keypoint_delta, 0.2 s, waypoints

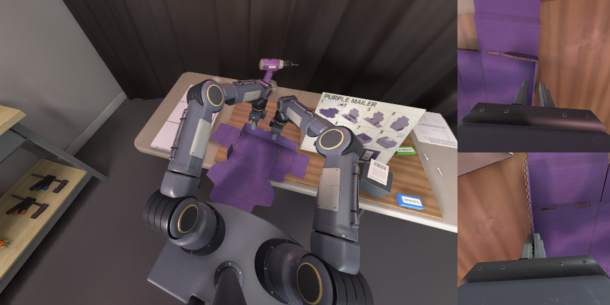R 249 703 534, -2 100 -3, -46 -4 -89, 2. L 140 669 587, -1 100 -3, 46 3 89, 22. Base. Camera 761, 0 85 53, 100 0 0

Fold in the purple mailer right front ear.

R500502499498499498502500506 L500530501498500496502501504 B500500500
